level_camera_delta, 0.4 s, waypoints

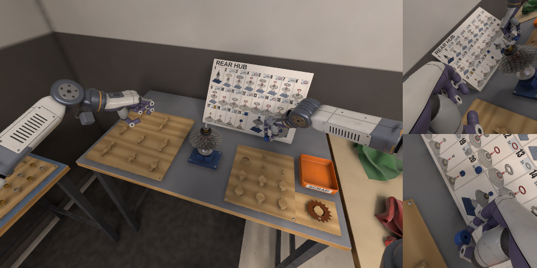R 278 536 555, 1 100 1, -24 0 97, 8, tips 16 31 124, 15 63 125, 7 45 63, -10 43 56, -22 42 51. L -192 395 496, 35 91 21, -77 41 -48, 16, tips 17 -25 106, 17 -69 108, 6 -43 74, -10 -40 66, -21 -39 60. Base. Head -17 43. Camera 592, 0 69 73, 100 0 0

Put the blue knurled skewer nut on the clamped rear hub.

R431438484500449500492t501517495i502484494m500500500r500500500l500500500 L500500500500500500500t500500500i500500500m500500499r500500499l500500500 B500500500 E501500
